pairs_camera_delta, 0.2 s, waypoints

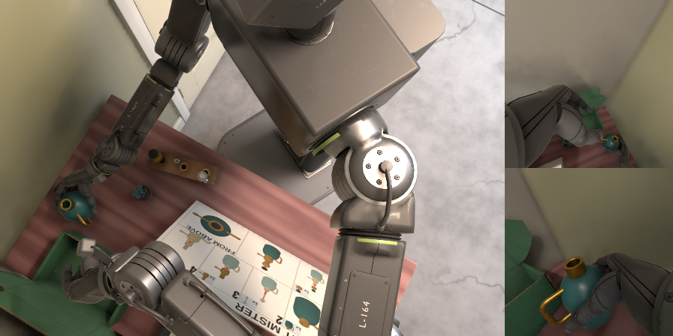R -452 96 1060, -20 89 40, -97 -24 4, 77, tips 13 -11 103, 18 79 105, 3 78 105, -10 77 102, -23 78 91. L -286 145 675, -53 -41 74, 53 -84 -8, 20, tips 13 -17 104, 13 -62 106, 5 -37 62, -8 -33 56, -18 -33 50. Base. Camera 1106, 0 -16 -99

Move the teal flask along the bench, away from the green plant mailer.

R: position x=+0 y=+0 z=+0 grip=-22 thumb thumb_x=+2 thumb_y=+42 thumb_z=+1 index index_x=-1 index_y=-18 index_z=+0 middle middle_x=+0 middle_y=-7 middle_z=-1 ring ring_x=+0 ring_y=-4 ring_z=+0 little little_x=+0 little_y=-2 little_z=+1 | L: position x=+0 y=+0 z=+0 grip=+1 thumb thumb_x=+0 thumb_y=+0 thumb_z=+0 index index_x=+0 index_y=+0 index_z=+0 middle middle_x=+0 middle_y=+0 middle_z=+0 ring ring_x=+0 ring_y=+0 ring_z=+0 little little_x=+0 little_y=+0 little_z=+0 | base forward=+0 left=+0 turn_left=+0.0
